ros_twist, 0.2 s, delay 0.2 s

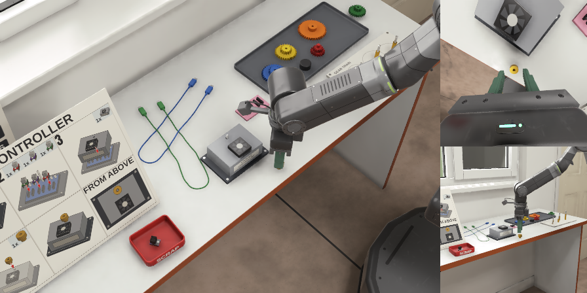R 491 294 791, 0 0 -100, 49 -87 0, 40. Camera 64 1062 1980, 37 -47 -80, -79 -61 0

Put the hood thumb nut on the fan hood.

twist: {linear: {x: 0.001, y: -0.003, z: -0.053}, angular: {x: 0.00, y: 0.00, z: 0.00}}
gripper: {position: 0.040}
